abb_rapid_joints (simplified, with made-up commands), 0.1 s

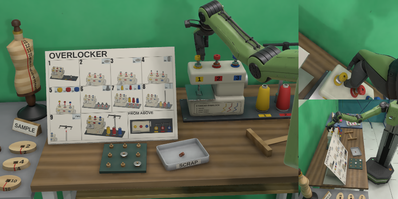R joints 58 31 54 -82 26, 662 -509 243, -1 1 -100, 66 -75 -1, 20, tips 9 21 124, 15 68 126, 6 44 74, -10 40 66. Torso joints 771. Base. Camera -73 757 856, 54 -69 -48, -80 -60 -3
MoveAbsJ [58.3,30.6,53.8,-82.3,26.4], v10, fine, tool0;
g_MoveTo 20.3;
Set_thumb [8.6,20.7,124.4];
Set_index [15.2,68.4,125.5];
Set_middle [6.4,43.6,74.3];
Set_ring [-10.0,39.9,65.8];
Set_torso [770.5];
Set_base [0.0,0.0,0.0];

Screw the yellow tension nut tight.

MoveAbsJ [57.3,28.9,56.4,-83.0,25.6], v200, fine, tool0;
g_MoveTo 17.0;
Set_thumb [15.6,24.9,124.4];
Set_index [15.4,69.1,125.7];
Set_middle [6.3,43.7,74.4];
Set_ring [-10.0,39.9,65.1];
Set_base [-0.2,0.0,0.0];
